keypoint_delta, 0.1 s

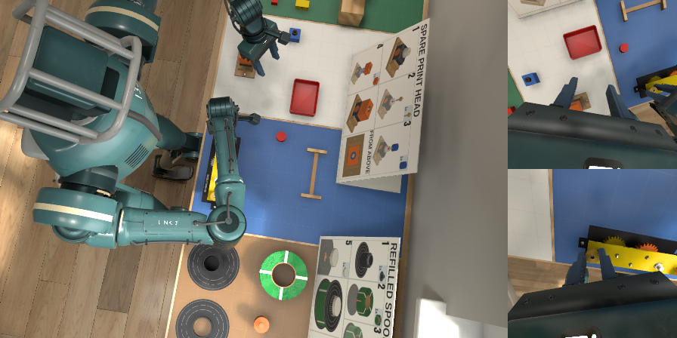R -73 1304 394, 0 100 0, 25 0 -97, 24. L 47 1194 564, 27 94 -21, -63 1 -78, 54. Base. Camera 1368, 1 98 22, 100 -1 0

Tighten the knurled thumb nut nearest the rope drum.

R499500500519500492480500509 L500500500
